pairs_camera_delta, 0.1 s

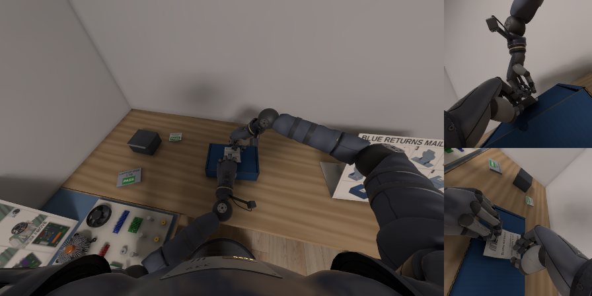R 78 4 697, 8 64 76, -90 -28 32, 14, tips 15 32 124, 21 61 125, 4 61 125, -12 62 122, -27 63 110. L 46 59 665, 12 -31 94, -7 95 32, 0, tips 15 -42 123, 21 -53 125, 4 -53 124, -12 -50 122, -27 -51 109. Base. Head -1 52. Camera 664, 0 -61 -79

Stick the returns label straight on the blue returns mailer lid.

R: position x=-20 y=+8 z=+8 rotation rx=+0.7 ry=-1.3 rz=+0.7 grip=-1 thumb thumb_x=+0 thumb_y=+0 thumb_z=+0 index index_x=+0 index_y=+0 index_z=+0 middle middle_x=+0 middle_y=+0 middle_z=+0 ring ring_x=+0 ring_y=+0 ring_z=+0 little little_x=+0 little_y=+0 little_z=+0 | L: position x=+0 y=+0 z=+0 thumb thumb_x=+0 thumb_y=-8 thumb_z=-3 index index_x=+0 index_y=+6 index_z=-2 middle middle_x=+0 middle_y=+4 middle_z=-2 ring ring_x=+0 ring_y=+0 ring_z=+0 little little_x=-1 little_y=-1 little_z=+0 | base forward=+0 left=+0 turn_left=+0.0
